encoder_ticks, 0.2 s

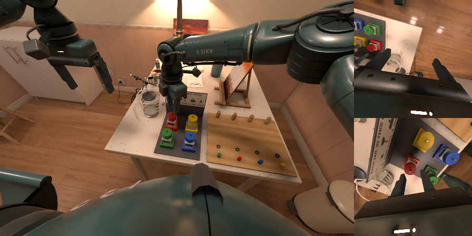R joints 107 -7 -114 66 -64 74 115, 479 88 140, 0 0 -100, -76 -65 0, 38. L joints 112 68 -90 112 106 -106 46, 390 314 270, 0 0 -100, 0 100 0, 110. Torso joints 296. Base. Camera 107 13 493, 66 11 -74, 16 -99 0
3261,1964,751,2801,1325,2891,3362,38,3318,2817,1028,3318,3250,845,2574,110,296,0,0,2048

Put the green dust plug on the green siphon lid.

3277,2036,793,2908,1288,2907,3074,34,3318,2817,1028,3317,3250,845,2574,110,296,0,0,2048
